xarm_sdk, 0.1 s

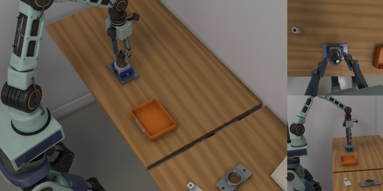R 507 50 113, -1 0 -100, 10 -100 0, 64. Camera -272 -1069 1499, 39 49 -78, 76 -65 -3
arm.set_servo_cartesian([506.8, 50.0, 113.2, -179.9, 0.6, 5.5])
arm.set_gripper_position(396)

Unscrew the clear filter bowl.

arm.set_servo_cartesian([506.7, 49.9, 102.2, -180.0, 0.3, 5.6])
